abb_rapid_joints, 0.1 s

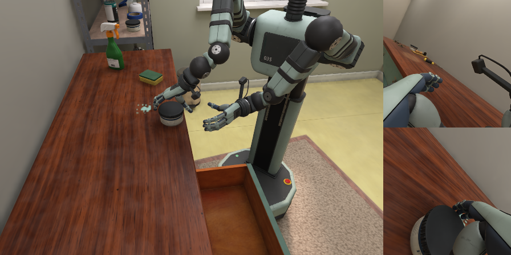R joints 135 -7 22 94 53 -23 50, 551 -197 1010, -1 0 -100, 50 -87 0, 81, tips 12 -27 93, 17 104 95, 3 105 95, -11 104 93. L joints 122 -5 24 116 -25 78 38, 532 -62 1053, 49 -86 -14, -87 -47 -11, 81, tips 12 24 95, 18 -102 96, 4 -103 97, -10 -104 94. Torso joints 747. Camera 1081 308 1550, -60 -47 -65, -62 79 0
T_ROB_R: MoveAbsJ [135.5,-6.7,22.3,93.9,52.8,-22.6,50.0], vmax, fine, tool0;
T_ROB_R: g_MoveTo 80.6;
T_ROB_R: Set_thumb [12.5,-27.3,93.3];
T_ROB_R: Set_index [17.3,104.2,94.6];
T_ROB_R: Set_middle [3.0,105.5,95.1];
T_ROB_R: Set_ring [-10.6,104.1,93.3];
T_ROB_L: MoveAbsJ [121.8,-5.2,24.2,116.5,-24.9,77.5,37.6], vmax, fine, tool0;
T_ROB_L: g_MoveTo 80.6;
T_ROB_L: Set_thumb [12.5,23.8,95.0];
T_ROB_L: Set_index [17.9,-102.1,95.6];
T_ROB_L: Set_middle [3.7,-102.6,97.1];
T_ROB_L: Set_ring [-10.2,-103.6,94.1];
Set_torso [746.6];

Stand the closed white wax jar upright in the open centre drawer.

T_ROB_R: Set_thumb [12.5,-22.9,96.3];
T_ROB_R: Set_index [17.3,99.5,98.3];
T_ROB_R: Set_middle [3.0,100.9,98.8];
T_ROB_R: Set_ring [-10.5,99.1,97.3];
T_ROB_L: MoveAbsJ [132.0,-7.1,13.1,120.8,-33.9,72.8,41.9], vmax, fine, tool0;
T_ROB_L: g_MoveTo 80.5;
T_ROB_L: Set_thumb [12.4,23.8,95.0];
T_ROB_L: Set_index [17.7,-102.8,95.3];
T_ROB_L: Set_middle [3.3,-102.2,97.7];
T_ROB_L: Set_ring [-10.2,-103.5,94.1];
